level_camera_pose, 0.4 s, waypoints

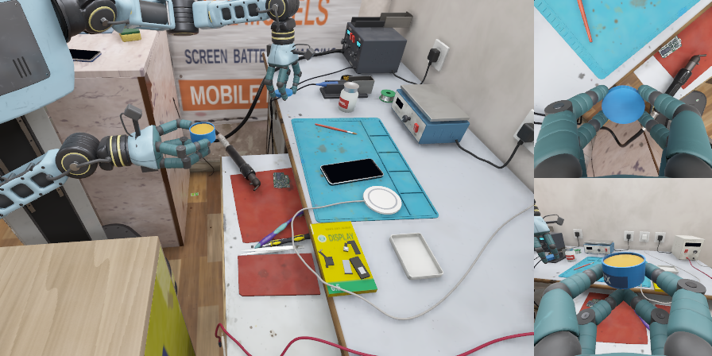R -115 388 516, 97 2 25, 25 -3 -97, 39, tips 18 -26 130, 19 29 131, -19 5 130, -19 -4 130. L 64 444 846, 8 99 -11, -56 -5 -83, 34, tips 19 25 130, 19 -25 131, -19 -26 131, -19 26 131. Camera 637, 3 68 73, 100 -4 0
R471597379597502525525497403039t500500500i500500500m500500500r500500500 L516611461508599489444495417034t500500500i500500500m500500500r500500500

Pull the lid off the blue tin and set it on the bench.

R471597379597503525525500403024t500538481i499445459m500456452r500544452 L527623479501600498455499411019t499485495i501524491m501525491r501475491
